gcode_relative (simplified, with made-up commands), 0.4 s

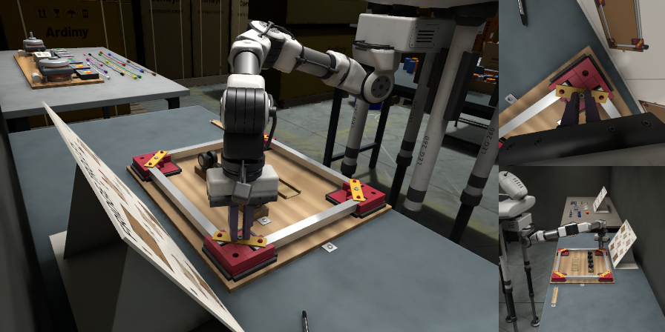R 745 331 48, 0 0 -100, 99 -13 0, 11. Base. Camera 917 778 420, -34 -83 -45, -93 36 5

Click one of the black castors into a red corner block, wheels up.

G91 G1 X-0.8 Y-0.6 Z7.8 A0.0 B0.0 C0.0 S54.1
